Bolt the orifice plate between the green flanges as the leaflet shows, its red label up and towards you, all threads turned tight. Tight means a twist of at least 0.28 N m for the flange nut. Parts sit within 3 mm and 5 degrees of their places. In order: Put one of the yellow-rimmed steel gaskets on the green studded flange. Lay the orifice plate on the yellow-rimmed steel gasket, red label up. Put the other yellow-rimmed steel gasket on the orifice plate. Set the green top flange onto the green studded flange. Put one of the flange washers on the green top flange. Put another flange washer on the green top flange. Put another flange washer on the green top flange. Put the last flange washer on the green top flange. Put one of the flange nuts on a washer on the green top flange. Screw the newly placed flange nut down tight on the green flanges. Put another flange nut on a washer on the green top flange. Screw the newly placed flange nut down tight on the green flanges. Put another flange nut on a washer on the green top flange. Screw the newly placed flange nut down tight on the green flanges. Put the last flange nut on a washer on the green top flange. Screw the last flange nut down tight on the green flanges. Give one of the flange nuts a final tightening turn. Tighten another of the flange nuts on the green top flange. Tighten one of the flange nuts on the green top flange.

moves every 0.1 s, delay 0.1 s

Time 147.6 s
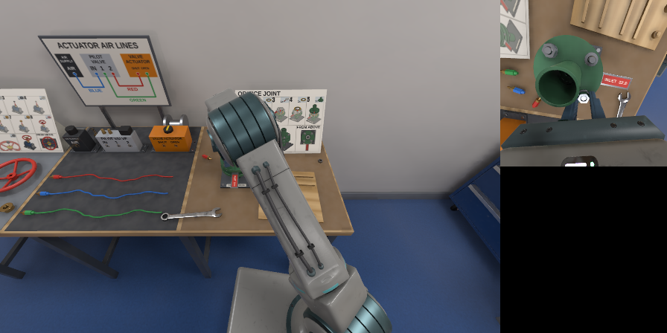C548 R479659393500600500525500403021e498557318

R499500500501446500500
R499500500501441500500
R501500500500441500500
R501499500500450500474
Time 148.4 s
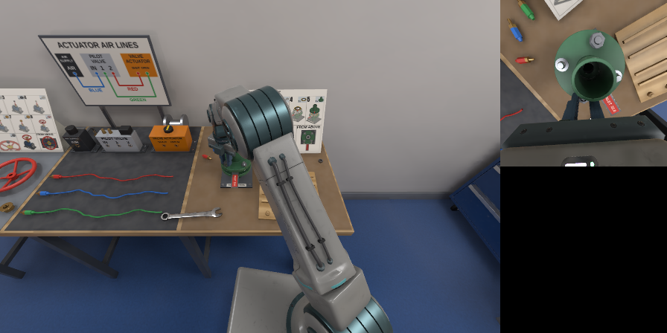C548 R479659393500600500584500445018e504555321

R499500500499559501500
R499500500500551500510
R500500500500511500508
R500500500500469500500
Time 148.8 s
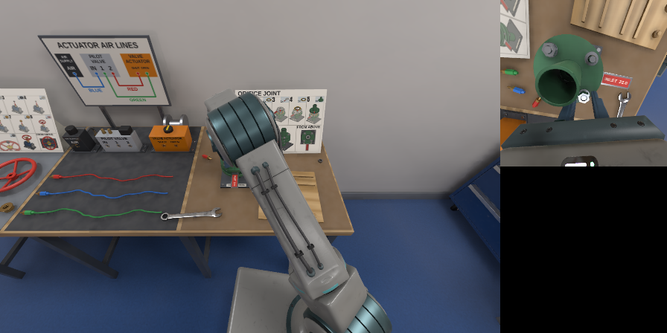C548 R478659393500600500525500403027e498557318

R502499501500447500500
R501499500501442500500
R500500500501442500500
R500500500500450500474
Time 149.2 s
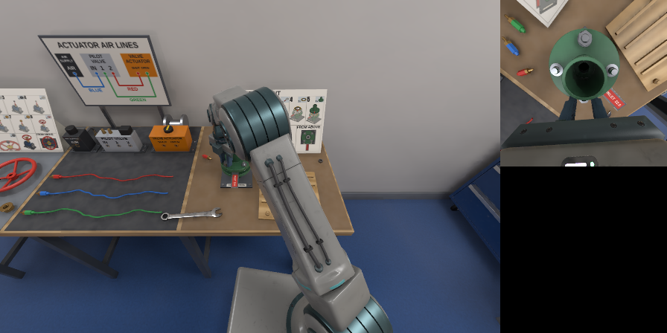C548 R479659393500600501584500446026e503555320

R500500500500489500500
R499500500499531500500
R500500500499553500500
R500500500500558500500e481504491
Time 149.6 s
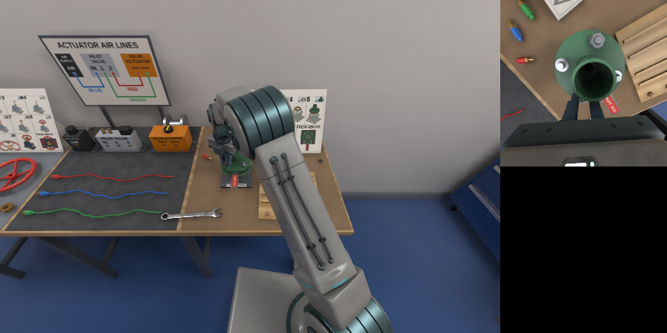C548 R479659393500600500584500445018e505555321

R499500500500558500500
R499500500500550500510
R499500500500512500508
R500500500500470500500
